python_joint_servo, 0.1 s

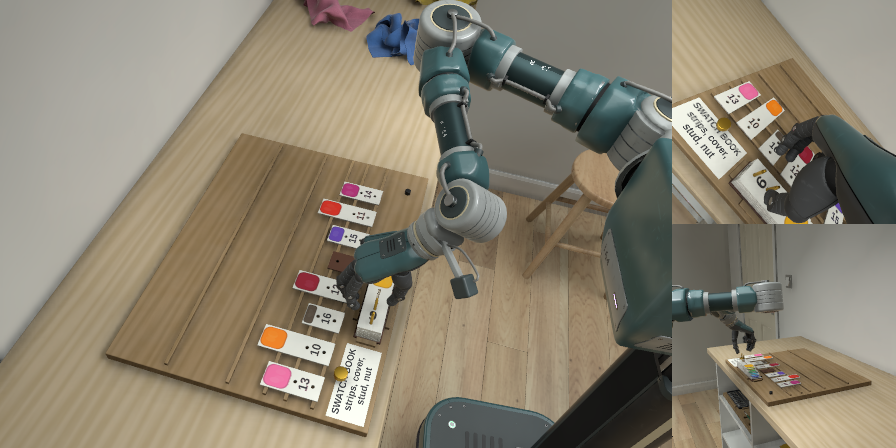R joints 94 29 -103 133 48 -85 98, 412 26 102, 0 -2 -100, 98 19 0, 42, tips 15 18 125, 23 75 125, 6 75 125, -10 41 64, -21 39 57. Torso joints 699. Base. Camera 442 506 815, 6 -65 -75, -98 -17 7
arm.servo_j([1.641, 0.507, -1.789, 2.320, 0.845, -1.478, 1.704])
arm.gripper.move(0.042)
arm.move_thumb(0.015, 0.018, 0.125)
arm.move_index(0.023, 0.075, 0.125)
arm.move_middle(0.006, 0.075, 0.125)
arm.move_ring(-0.010, 0.041, 0.064)
arm.move_little(-0.021, 0.039, 0.057)
torso.move(0.699)
base.move(0.000, 0.000, 0.000)

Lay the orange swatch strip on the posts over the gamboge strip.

arm.servo_j([1.660, 0.566, -1.777, 2.263, 0.877, -1.243, 1.391])
arm.move_ring(-0.010, 0.040, 0.066)
arm.move_little(-0.021, 0.039, 0.059)
